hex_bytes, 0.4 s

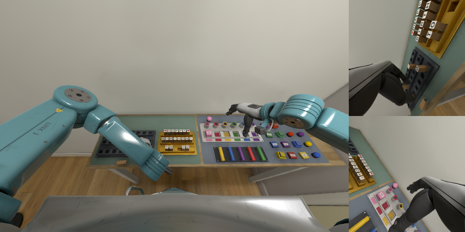R 272 422 283, 1 100 0, -29 0 96, 96, tips 15 -12 123, 21 106 124, 4 106 125. L -173 535 189, -60 80 -6, 9 -1 -100, 14, tips 15 -26 124, 15 -67 126, 6 -43 74. Base. Head 0 53. Camera 625, 0 80 61, 100 0 0

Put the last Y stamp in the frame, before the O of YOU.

80080080080080080000080080080080080080080080080065684EB027CF55C7A5D9D800800800800800800800800800800800800800800
